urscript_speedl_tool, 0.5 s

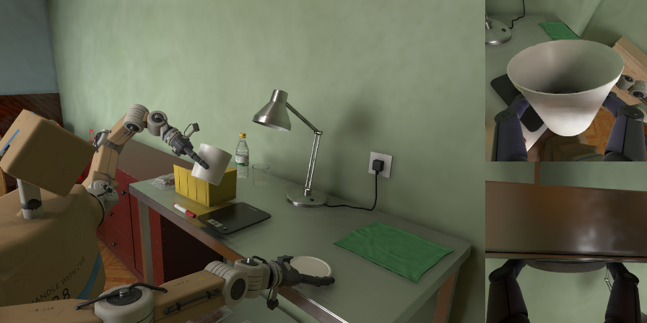R 179 521 790, 70 32 64, -67 0 74, 112, tips 0 -65 146, 0 63 147. L -107 329 1062, 76 55 -34, -10 -42 -90, 93, tips 0 57 146, 0 -53 147. Camera 535, 0 28 96, 100 -1 0

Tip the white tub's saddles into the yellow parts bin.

speedl(in_tool([-0.029, -0.001, -0.013, 0.00, 0.00, 0.00]), a=5) # right
rq_move(0) # right
set_thumb([0.000, -0.033, -0.003]) # right
set_index([0.000, 0.043, -0.004]) # right
speedl(in_tool([0.034, -0.095, -0.091, 0.35, 0.05, -0.61]), a=5) # left
rq_move(96) # left
set_thumb([0.000, 0.000, 0.000]) # left
set_index([0.000, 0.000, 0.000]) # left
